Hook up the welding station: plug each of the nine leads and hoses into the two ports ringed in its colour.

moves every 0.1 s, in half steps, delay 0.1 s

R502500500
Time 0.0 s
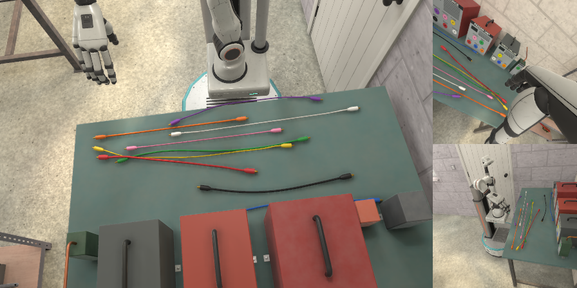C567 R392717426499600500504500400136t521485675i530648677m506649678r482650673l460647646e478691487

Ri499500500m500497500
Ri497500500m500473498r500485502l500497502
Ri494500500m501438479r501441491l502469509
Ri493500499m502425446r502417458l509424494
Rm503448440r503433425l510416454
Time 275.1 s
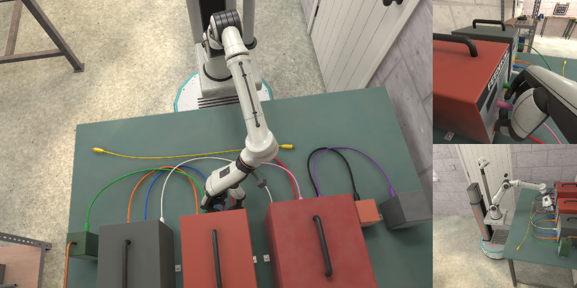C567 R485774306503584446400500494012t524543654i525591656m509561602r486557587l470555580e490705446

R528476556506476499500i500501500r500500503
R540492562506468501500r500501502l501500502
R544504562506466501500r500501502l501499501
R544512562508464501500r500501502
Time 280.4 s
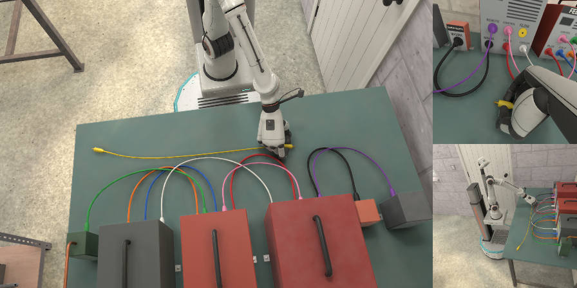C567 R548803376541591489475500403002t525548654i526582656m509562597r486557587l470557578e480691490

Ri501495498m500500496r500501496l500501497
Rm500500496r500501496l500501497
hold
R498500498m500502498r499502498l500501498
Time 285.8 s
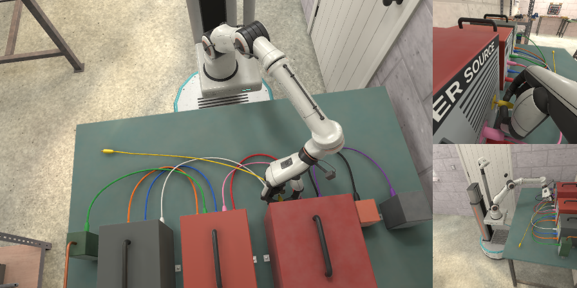C567 R533776313501584446400500498002t525549655i526581657m509564589r486561579l469560572e511717440

R500498496t501506498
R500498496
R500496496t502507497i502492496
R500492498t502508497i502491496
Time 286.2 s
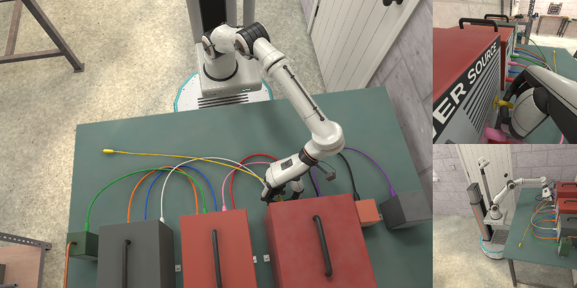C567 R533776312501584446400500498002t524549655i526581657m509564589r486561579l469560572e512717439

R502488498500498500500t502509496i502490495
R504488496500496500500t502511495i502489494
Rt502512495i502488494
Rt502511495
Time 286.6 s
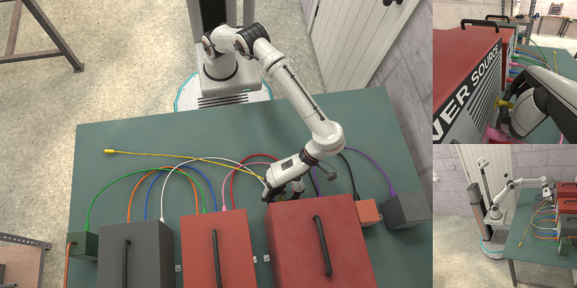C567 R533775311502584446400500497001t524550654i526581657m509564589r486561579l469560572e512718439

R500494500
hold
Rt502513494i502486493
R502494496t502516492i503484491
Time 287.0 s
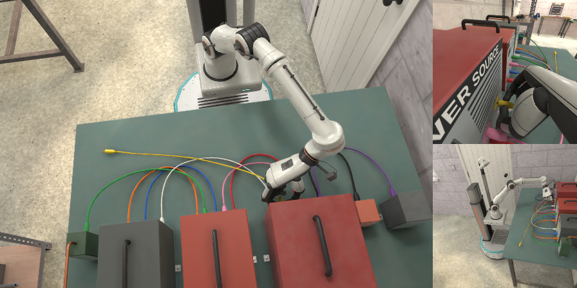C567 R534775311502584446400500497001t524550654i526581657m509564589r486561579l469560572e512717439

R501494492i503483491
R501494490t503516492
R503494488
R503494488
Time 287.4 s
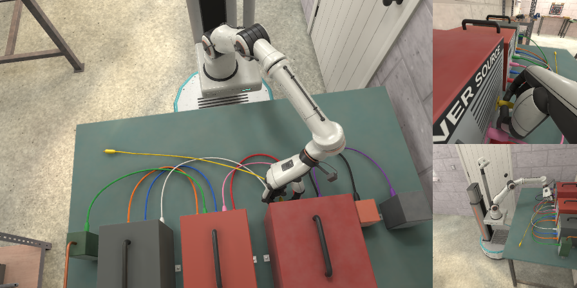C567 R534775311502585447400500497001t524551654i526581656m509564589r486561579l469560572e512718439

R503496488
R503494490
R503494492
R501494492498498500500
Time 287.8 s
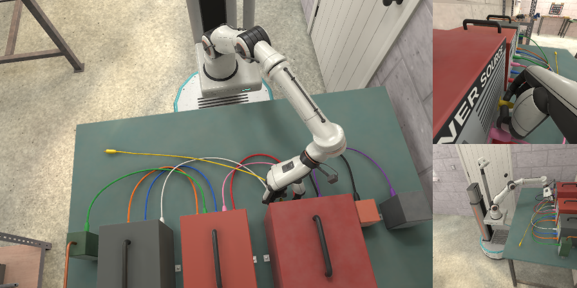C567 R534775310502584447400500497000t524551654i526581656m509564589r486561579l469560572e512720437

hold
hold
R500494496
R500494500
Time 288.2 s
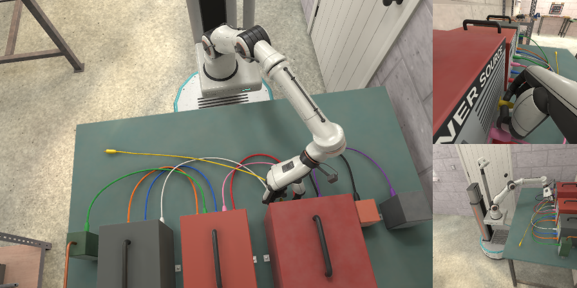C567 R534775309502584446400501497000t524551654i526581656m509564589r486561579l469560572e512719438

R498496504
R497496508
hold
hold
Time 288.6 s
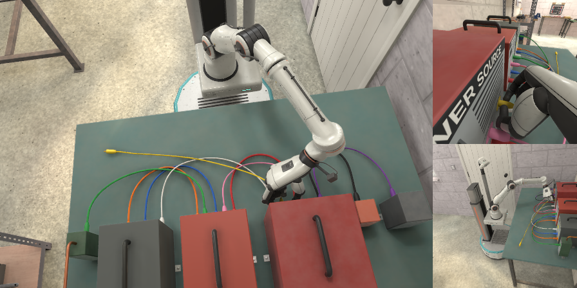C567 R534775310502584446400500496001t525550654i526581656m509564589r486561579l469560572e512718439

R498494504t501513494i503487494
R498492504t500504498i501495498
Rt500499500i500501500
Rt500499500
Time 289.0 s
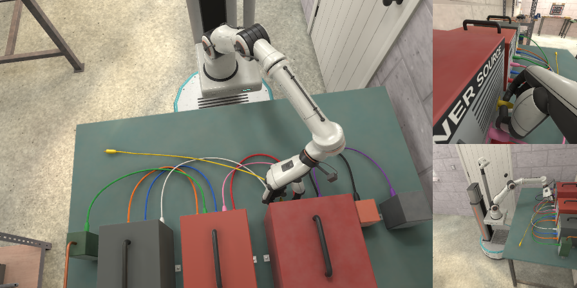C567 R534775310502584446400500496003t525549655i526582657m509564589r486561579l469560572e512718439

Rt500499499i499501499
Rt500498499i500502499
Rt500495500i499506499m500499503r500499502l500499502
Rt500495500i499507499m500499508r500500505
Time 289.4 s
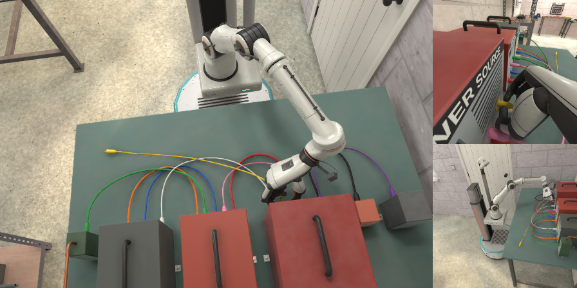C567 R534774310502584446400500496006t525547654i525585656m509563589r486561580l469559573e512718439

Rt499495500i499505500m500497510r500499506l501497507
Rm500499510r500495507l501498504
R498496504t499495501i500502500m500500508r500496506l501498507
R495480515500502500500t498491501i499504500r500499506l501499506
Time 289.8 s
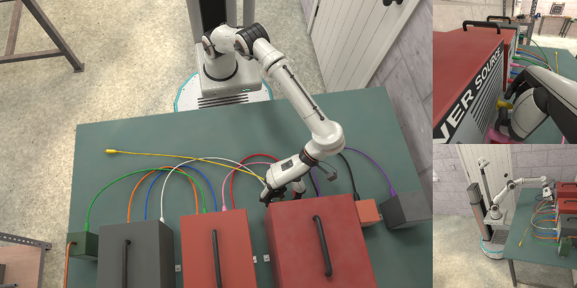C567 R533774310503584446400501496010t525544654i525590656m509561601r486557588l469557578e511718439

R484468526500506502500t498490502m499500503r500501505l501499505
R457466534502514502500t499496500r500500503
R430478539502522500500t500501500i500501500m500500501
R410492541502524500500t501503499
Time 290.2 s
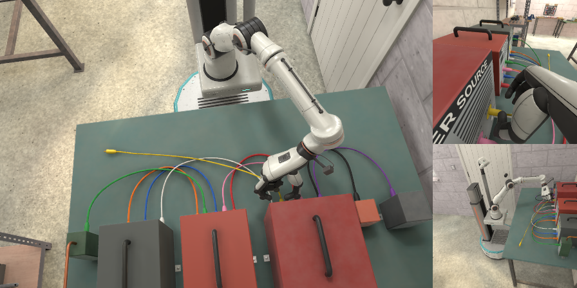C567 R528769316498584446400500503021t523535655i524594656m508561605r486557593l470555584e510714442

R402504542502526500500
R399508540504528500500
R399508538504530500500
R399508538504530502500
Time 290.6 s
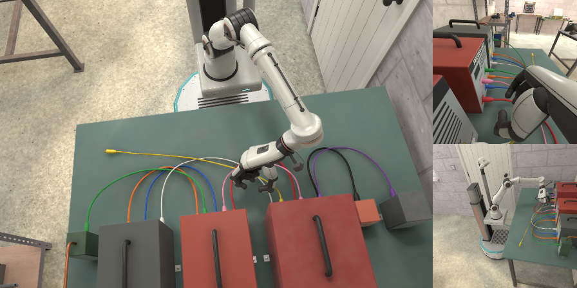C567 R506770325489585449402501522019t524538654i524595656m509562605r486557594l470555584e502708447

R399510540504530502500
R398510540504532500500
R399508538504532500500
R399508538504530500500
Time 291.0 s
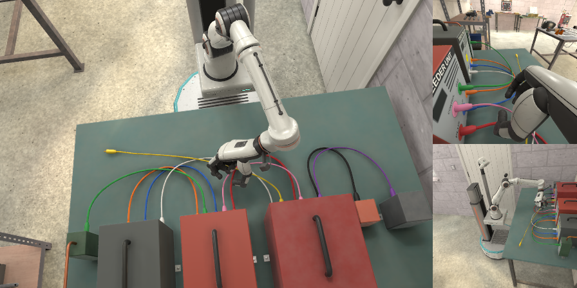C567 R484772333479586454410501543019t524538654i524595656m509562605r486557594l470555584e495705449

R399510540502530500500
R399508540502532500500
R401508538504532500500
R401510538504530500500
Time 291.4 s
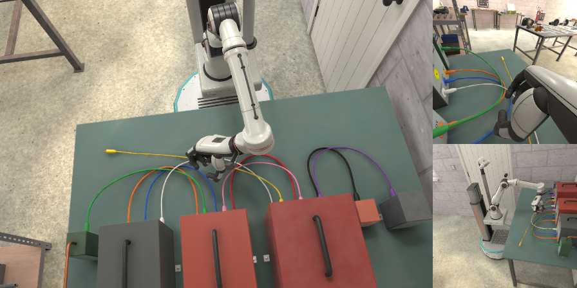C567 R463774342471587460421502562019t524538654i524595656m509562605r486557594l470555584e489703450

R399510538502530500500
R399508538502530500500
R399508538504530500500
R401510540504532500500
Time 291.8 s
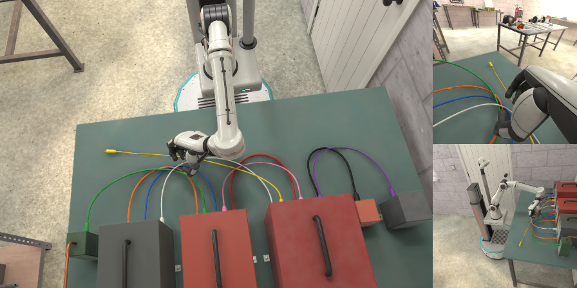C567 R438777352464588470439501579019t524538654i524595656m509562605r486557594l470555584e481703448

R401510540502532500500
R401508538502530500500
R401508538502528500500
R401508538500528500500
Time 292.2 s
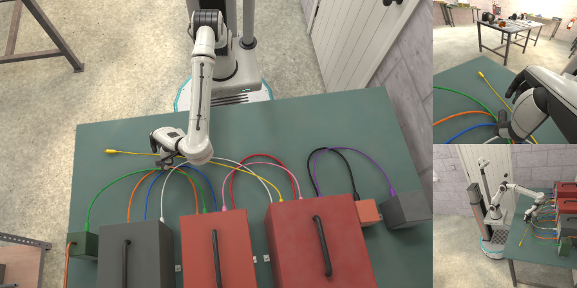C567 R419779359460589479456501590019t524538654i524595656m509562605r486557594l470555584e475704446

R403508538500528500500
R405508538502528500500
R403510538502528498500
R405510536500526498500
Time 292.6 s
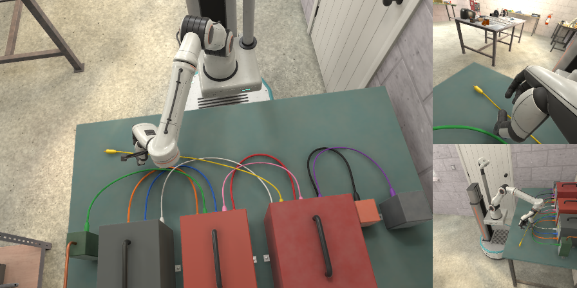C567 R397781368457590489476501597019t524538654i524595656m509562605r486557594l470555584e466708443

R413512535500524500500
R427518529500520502500
R446524521500514500500
R473528513500510500500
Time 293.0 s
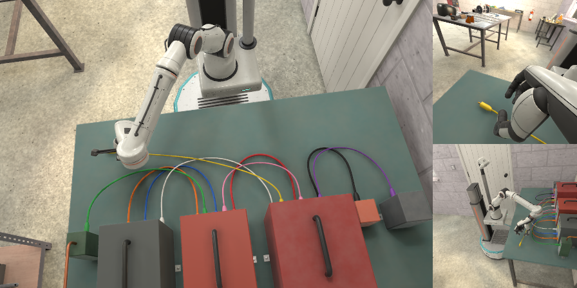C567 R379785375458590496493501600019t524538654i524595656m509562605r486557594l470555584e455713439

R491524507
R500514504
R502502502500500502500
hold
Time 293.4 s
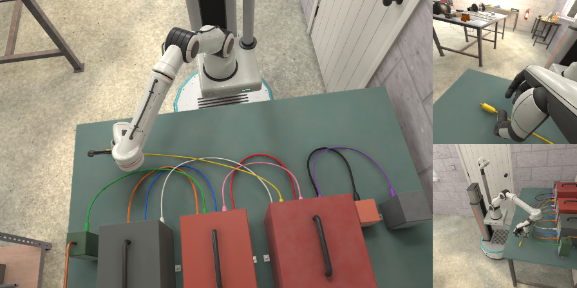C567 R377790376457590498496501600019t524538654i524595656m509562605r486557594l470555584e452716437

R502496502
hold
hold
R502498502
R504498502
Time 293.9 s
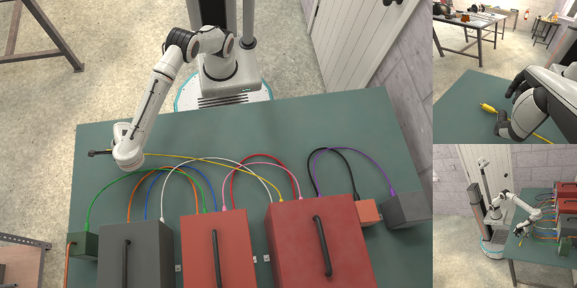C567 R377789376457590498496501600019t524538654i524595656m509562605r486557594l470555584e453716437

hold
hold
R498500502
R480510502500504500500
R462524500500508500500t500502500i500497500
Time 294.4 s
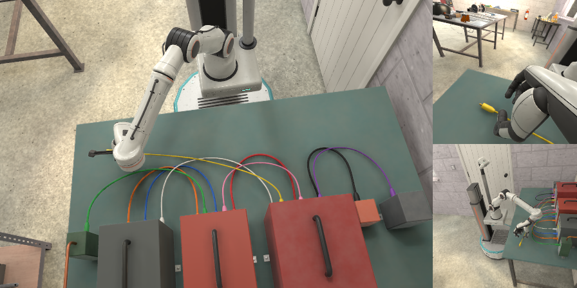C567 R377789376457590498496501600019t524538654i524595656m509562605r486557594l470555584e453716437

R449542497500510500500t500508500i501492500
R451550497498508500500t500505500i501496500
R468548499498506500500t500502499i500497498m500500499r500500499
R486536501t500497500i500498500m500501500r500500501
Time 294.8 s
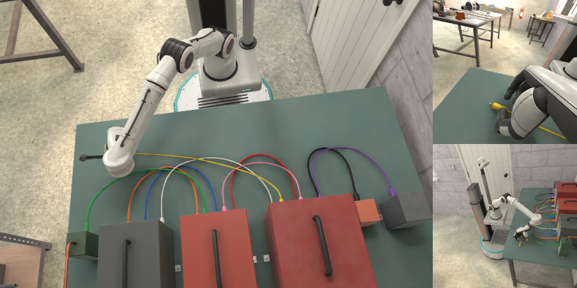C567 R367798375457590501503500600011t524544654i525589657m509562605r486557594l470555584e446724432

R498518500t500501501i500496501r500500501
Rt500503501m500500501
Rt500505500i500496500
R502500502t500505500i501495500
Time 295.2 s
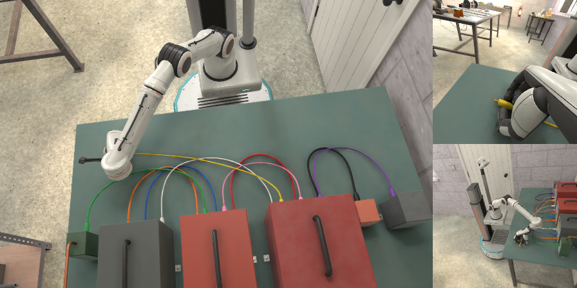C567 R365803375457590501504501600008t525545655i525586657m509562605r486557594l470555584e444727430

Ri501495500
Rt500503500i501495500
Rt500501499i500498499m500500499r500500499
Rt500505497i501494496m500500496r500500496l500501497
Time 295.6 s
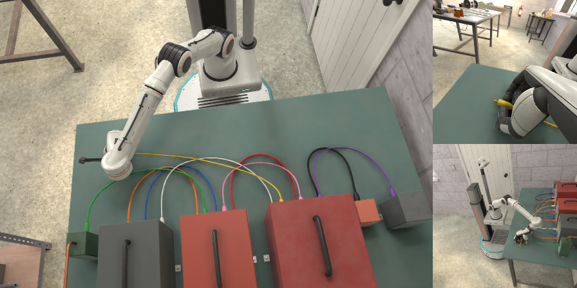C567 R365803375457590501504501600003t525548655i526582657m509562605r486557594l470555584e444727431

Rt501510495i502490494m500499495l501501496
Rt500507497i501494497m500500495r500500496
Rt500503499i500497499m500500495r500500496l501501496
Rm500500496r500500496
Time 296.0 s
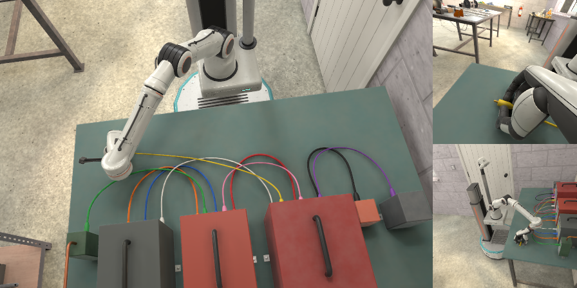C567 R365803375457590501504501600001t525549653i526581656m509561600r486557590l470556581e444727430

Rm500500496r500501496l500501497
Rm500500496r500501496l500501497
R502494502m500500496r499501496l500501497
R502478502500496500500m500500496r499501496l500501497
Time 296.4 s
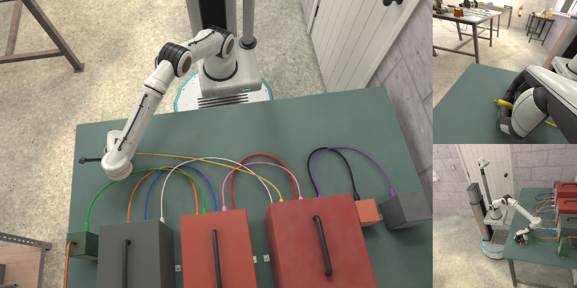C567 R365803375457590501504501600002t525548654i526581656m509562594r486558584l470558576e444727431

R502456500500492500500t501505498i501495498m500501497l500501497
R507432493500484502500t501506498i501494498m500502498r500502498l500501498
R515420486500476502500i501495498m500502498
R522420480500470502500i501495498r500502499
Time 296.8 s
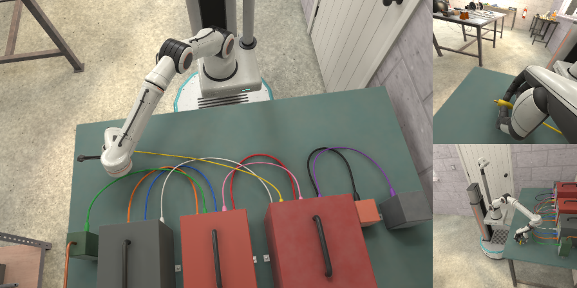C567 R366795374457590498497501600002t525548654i526581656m509563590r486559581l469559573e447723433

R526426475500468504500t501507498i501493497r499502499
R531440471498466504500t501508497i501492496
R533454469498466504500t501509497i502491496
R535466464498466502500t501511496i502490495
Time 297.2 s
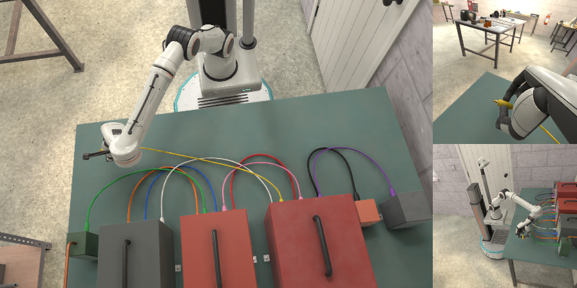C567 R372779368457589487473501596002t525549654i526581656m509564589r485561580l469559572e454713439

R536476462498464502500t501512495i502489494
R538484462498464502500
R540488460498466502500
R540492458498466502500
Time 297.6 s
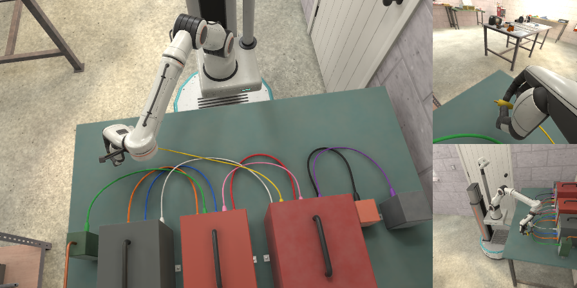C567 R379774359460588476449500586002t524549654i526580656m509564589r485561580l469559572e461707445

R542496458496464502500
R542498458496464502500
R542500458496464502500
R540500458496466500500
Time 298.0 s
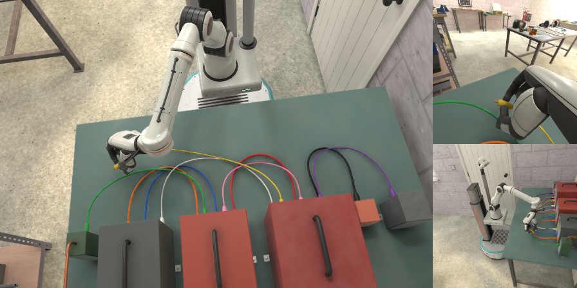C567 R390773347467587464426499567002t524549654i526580656m509564589r485561580l469559572e467703450

R540498458496466500500
R540498458496464500500
R540500458498464500500
R540498456496464500500
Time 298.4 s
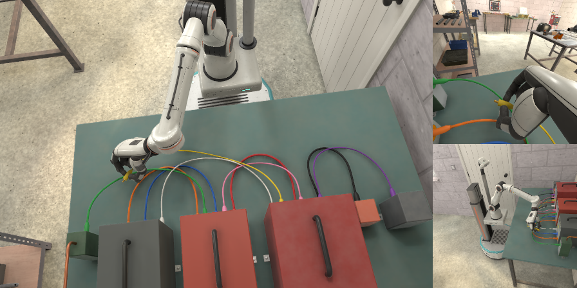C567 R399773337477586455411499545002t524549654i526580656m509564589r485561580l469559572e469701453

R540496456496464500500
R542494456496464500500
R542494454496466498500
R541490450496466498500
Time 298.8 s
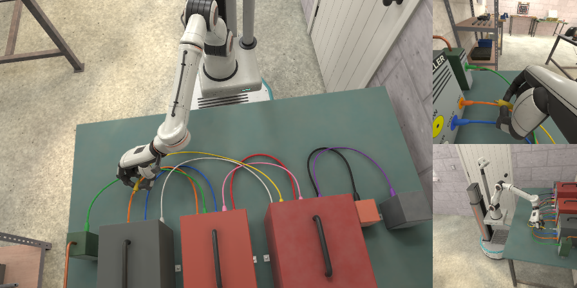C567 R408773327487586450403499523002t524549654i526580656m509564589r485561580l469559572e470700455

R539488448496468500500
R531502447496474500500
R519516450496482498500
R508522461498488498500
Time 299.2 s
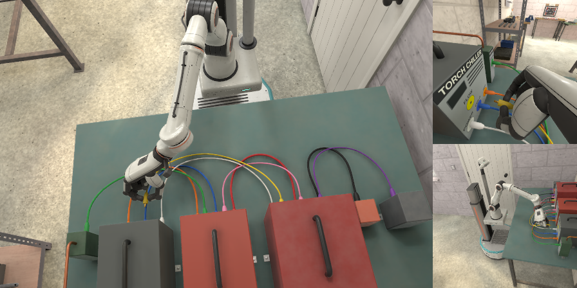C567 R417773314500585447400499498002t524549654i526580656m509564589r485561580l469559572e470702451

R504516476
R499508490498498500500
Rt502509496i502491495
Rt502506498i501494498r500501499
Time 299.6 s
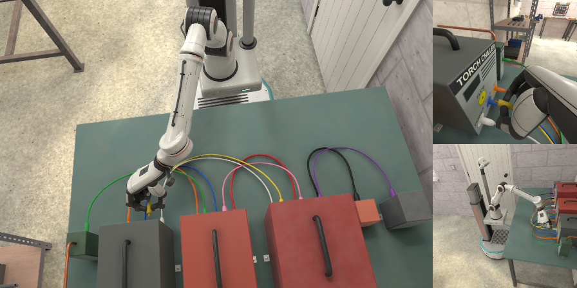C567 R419776309503585447400499494002t524549654i526580656m509564589r485561580l469559572e469703448

Rt502504498i501496498
hold
hold
R498498502t500505498
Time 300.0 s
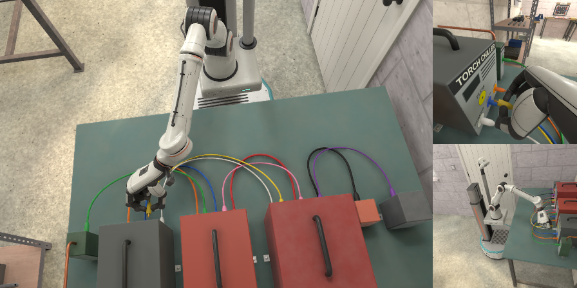C567 R418776309503584446400499494003t526548654i526581657m509564589r486561579l469559572e469703449

hold
hold
hold
R500500484498498500500
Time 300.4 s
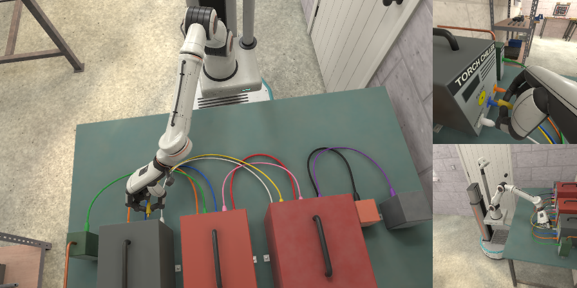C567 R418776309503584446400499494003t525548654i526581657m509564589r486561579l469559572e469703449

R503500466498496500500
R505500465500496500500
R503498474
R503496486t501506498i501494497
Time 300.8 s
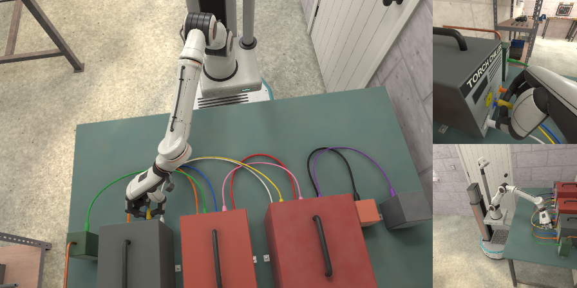C567 R419777302504584446400499492003t525548654i526581657m509564589r486561579l469559572e469707443

R501496492t501505498i501495497
R502496496i501495498
R502498496
R502500496
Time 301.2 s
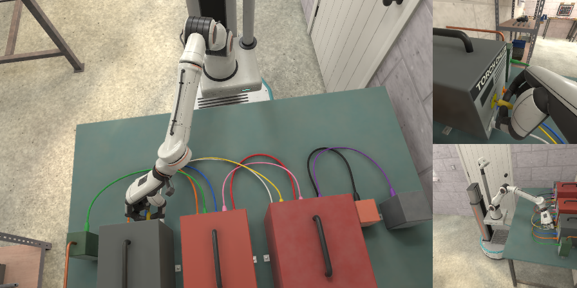C567 R419777300504584446400499492003t525548654i526581657m509564589r486561579l469559572e468708442

R502498496
R502494498t501506498i501494497
R502490498t502507497i501493496
R502488498t502509497i501491496
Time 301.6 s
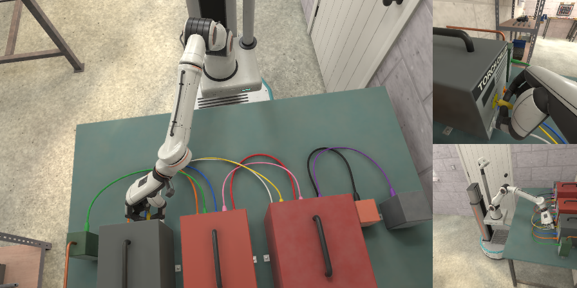C567 R419777300504584446400499492003t525549654i526581657m509564589r486561579l469559572e468708441

R502488496t502510496i501491495
R502488496t502511496i502490495
Ri502489495
Rt503512496
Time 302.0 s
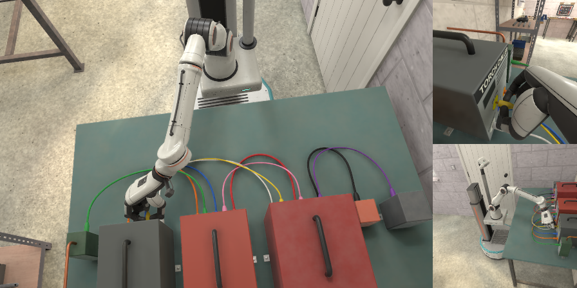C567 R419775299504584446400499492002t524549654i526581656m509564589r486561579l469559572e468708441

hold
Rt504513494i503487493
R503494494t504515493i503484491
R505494489t504516493
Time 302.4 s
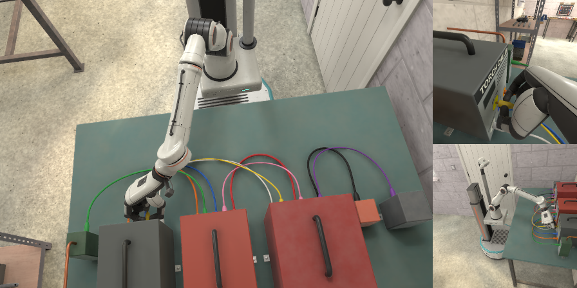C567 R419775299504584446400499492001t524550654i526581657m509564589r486561579l469559572e468708441

R507496487i503483491
R507494487
R508494483
R508496483
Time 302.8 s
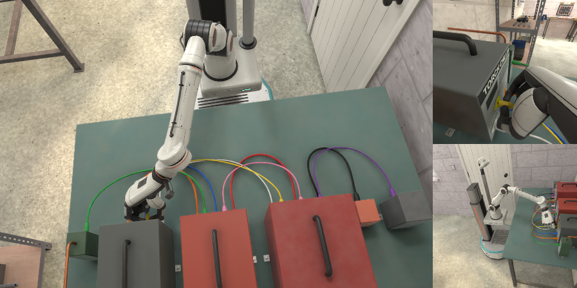C567 R419775298504584446400499492001t523550654i526581656m509564589r486561579l469559572e468709440

R509496485t504516493
hold
hold
R505496493
R504496498
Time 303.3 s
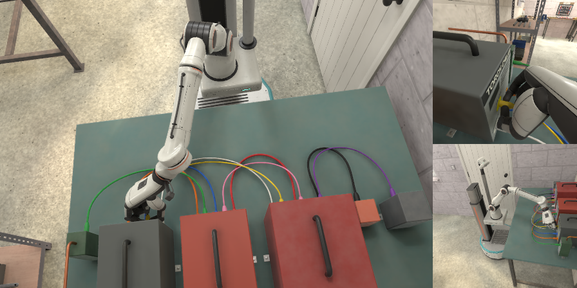C567 R419775297504584446400499493001t522550654i526581656m509564589r486561579l469559572e468710439

R502496502
R503496506500498500500
hold
hold
